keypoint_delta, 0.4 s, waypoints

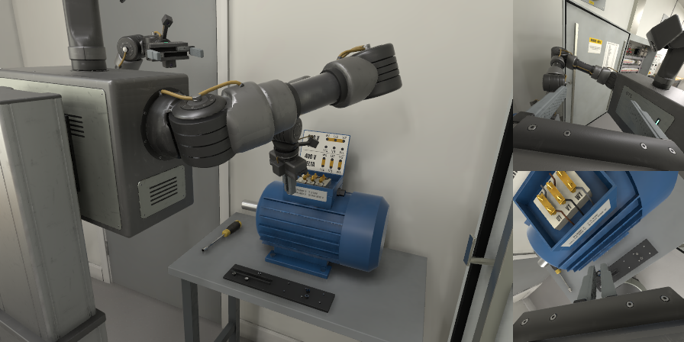R 108 400 977, 14 94 30, 60 16 -78, 9. L -208 28 1010, 53 7 -85, -85 6 -52, 110. Base. Camera 701, 1 33 94, 100 -2 0

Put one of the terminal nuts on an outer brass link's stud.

R538463578494502492499497509 L500500500 B500500500
